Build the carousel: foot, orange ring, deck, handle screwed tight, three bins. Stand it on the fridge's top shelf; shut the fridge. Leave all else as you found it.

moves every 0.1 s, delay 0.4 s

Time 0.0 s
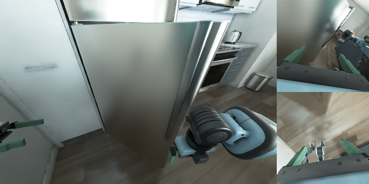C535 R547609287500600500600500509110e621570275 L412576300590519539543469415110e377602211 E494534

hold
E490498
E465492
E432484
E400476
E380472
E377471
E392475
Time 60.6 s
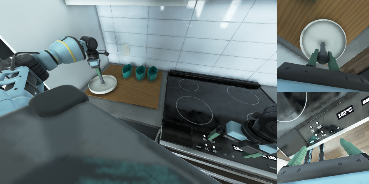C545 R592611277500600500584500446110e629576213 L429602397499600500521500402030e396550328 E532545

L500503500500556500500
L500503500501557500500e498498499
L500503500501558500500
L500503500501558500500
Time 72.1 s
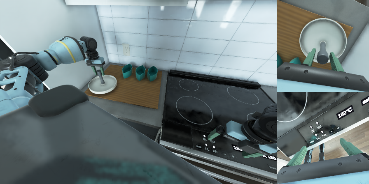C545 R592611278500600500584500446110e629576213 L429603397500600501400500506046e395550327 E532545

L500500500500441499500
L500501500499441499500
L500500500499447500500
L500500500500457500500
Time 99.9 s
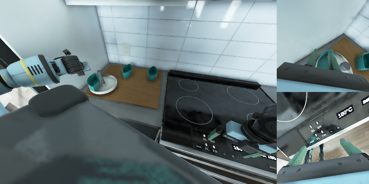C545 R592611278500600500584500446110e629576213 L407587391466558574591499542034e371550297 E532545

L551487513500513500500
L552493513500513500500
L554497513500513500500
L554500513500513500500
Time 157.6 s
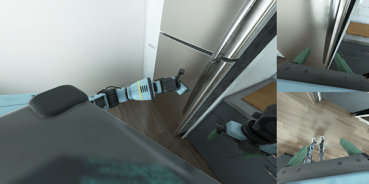C545 R592611277500600500584500446110e629576213 L581604367576542550549514414080e463593330 E532545

done
